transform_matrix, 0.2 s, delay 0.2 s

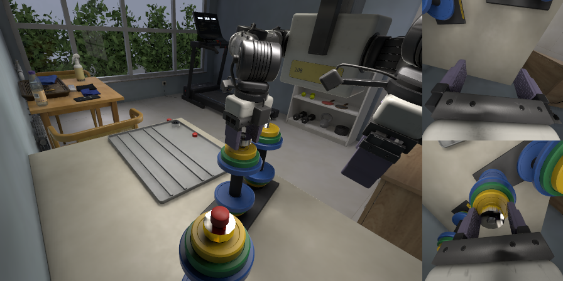R 626 117 248, 0 -6 -100, -100 7 0, 54. L 607 348 308, 2 -17 -98, -99 -14 0, 94. Base. Camera 977 396 479, -59 -65 -48, -76 65 6
right matrix: -0.068 -0.998 -0.004 0.626 -0.996 0.068 -0.058 0.117 0.058 0.000 -0.998 0.248; gripper: 0.054
left matrix: 0.141 -0.990 0.021 0.607 -0.975 -0.143 -0.171 0.348 0.173 0.004 -0.985 0.308; gripper: 0.094
base: 0.000 0.000 0.000

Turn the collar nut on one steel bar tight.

right matrix: 0.709 -0.705 0.020 0.626 -0.704 -0.709 -0.025 0.118 0.031 0.004 -1.000 0.247
left matrix: 0.141 -0.990 0.020 0.606 -0.975 -0.143 -0.171 0.348 0.172 0.004 -0.985 0.308
